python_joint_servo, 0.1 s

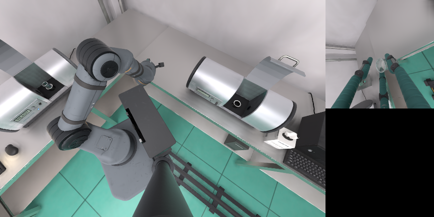R joints 48 116 47 108 -56 -43 -109, -297 -419 326, -38 -68 -63, -61 69 -39, 46. Torso joints 879. Base. Head -120 69. Camera -88 120 966, -18 -31 -93, -86 51 0
arm.servo_j([0.840, 2.023, 0.816, 1.887, -0.980, -0.744, -1.904])
arm.gripper.move(0.046)
torso.move(0.879)
base.move(0.000, 0.000, 0.000)
head.move(-2.101, 1.200)

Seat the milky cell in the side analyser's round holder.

arm.servo_j([0.835, 2.027, 0.815, 1.889, -0.973, -0.745, -1.910])
arm.gripper.move(0.038)
base.move(-0.025, 0.057, -0.114)
head.move(-2.100, 1.200)
